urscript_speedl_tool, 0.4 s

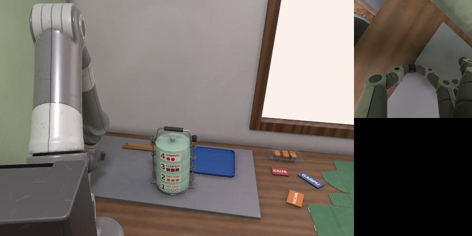R -354 715 841, -29 96 0, -39 -12 91, 15, tips 0 -22 176, 30 109 169, 0 17 178, -30 109 169. Base. Camera 777, 1 45 89, 100 -1 0

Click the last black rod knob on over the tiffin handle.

speedl(in_tool([-0.099, 0.047, -0.031, 0.02, -0.80, -0.58]), a=5)
rq_move(255)
set_thumb([0.000, -0.001, 0.002])
set_index([0.000, -0.005, 0.003])
set_middle([0.000, -0.005, -0.002])
set_ring([0.000, -0.004, 0.002])
set_base([0.000, 0.000, 0.000])
